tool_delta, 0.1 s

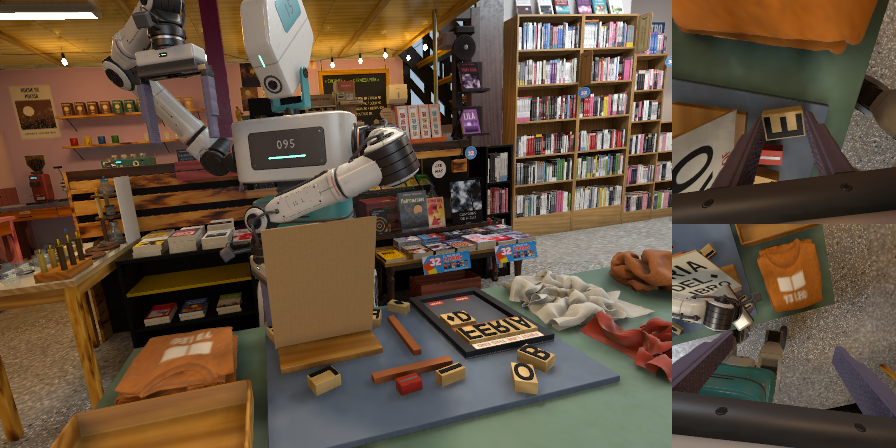R -316 -60 754, 0 100 0, -98 0 19, 128. L -168 385 738, 0 100 0, -51 0 86, 50. Base. Camera 423, -2 20 98, 100 8 0

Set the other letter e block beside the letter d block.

R500500500 L500500492500500500495 B500500500
